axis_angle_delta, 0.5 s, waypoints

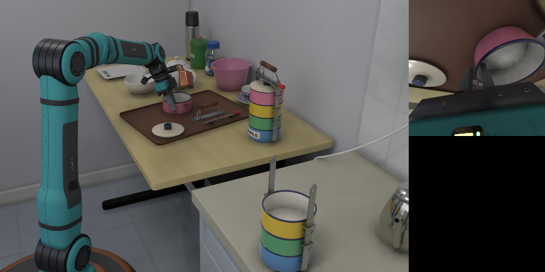R 488 523 28, 32 -12 -94, 36 93 0, 19. Base. Camera 286 -1158 753, 17 87 -45, 98 -20 -1

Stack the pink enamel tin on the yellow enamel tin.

position: 0.0 0.0 0.8; rotation: -0.11 0.12 -0.99 0.5; gripper: 0.0
